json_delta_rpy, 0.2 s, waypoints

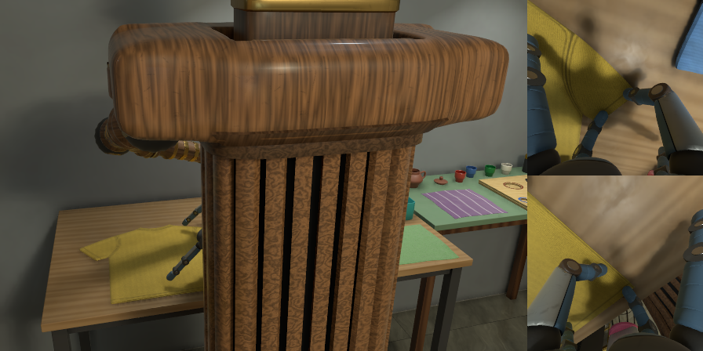R 420 44 19, 0 0 -100, -100 0 0, 47, tips 0 -33 179, 146 0 157, 0 33 179, -146 0 158. L 683 -32 19, 0 0 -100, 85 -52 0, 47, tips 0 34 179, 146 0 157, 0 -33 179, -146 0 157. Base. Camera -889 321 872, 89 -28 -37, -29 -96 3

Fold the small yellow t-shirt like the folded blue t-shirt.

{"right": {"position": {"x": 0.4, "y": -0.2, "z": -3.5}, "thumb": {"thumb_x": 0.0, "thumb_y": -0.5, "thumb_z": 0.2}, "index": {"index_x": -0.3, "index_y": 0.0, "index_z": 0.0}, "middle": {"middle_x": 0.0, "middle_y": 0.7, "middle_z": -0.1}, "ring": {"ring_x": 0.3, "ring_y": 0.0, "ring_z": -0.5}}, "left": {"position": {"x": -1.0, "y": 0.5, "z": -3.1}, "rotation": {"roll": 0.1, "pitch": 0.0, "yaw": 0.0}, "thumb": {"thumb_x": 0.0, "thumb_y": 0.1, "thumb_z": 0.1}, "index": {"index_x": -0.2, "index_y": 0.0, "index_z": 0.4}, "middle": {"middle_x": 0.0, "middle_y": -0.7, "middle_z": -0.3}, "ring": {"ring_x": 0.4, "ring_y": 0.0, "ring_z": -0.4}}, "base": {"forward": -0.1, "left": -0.2, "turn_left": 0.0}}
